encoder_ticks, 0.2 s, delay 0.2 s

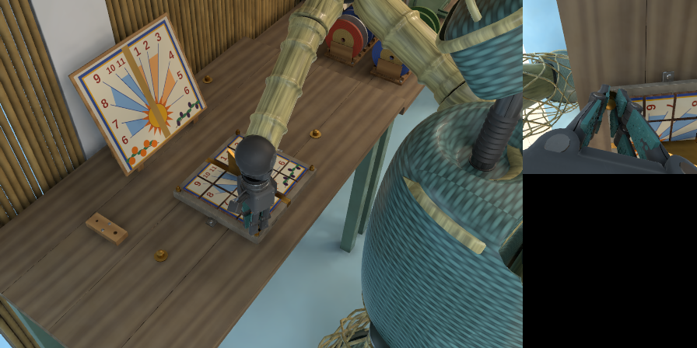R joints 110 9 70 126 -83 -65 33, 436 150 82, 0 1 -100, 98 -20 0, 13. Torso joints 647. Base. Camera -109 682 1095, 47 -48 -74, -71 -71 0
3298,2154,2843,3479,1104,1307,2426,13,647,0,0,2048

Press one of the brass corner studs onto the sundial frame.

3293,2156,2829,3483,1087,1314,2419,0,647,0,0,2048
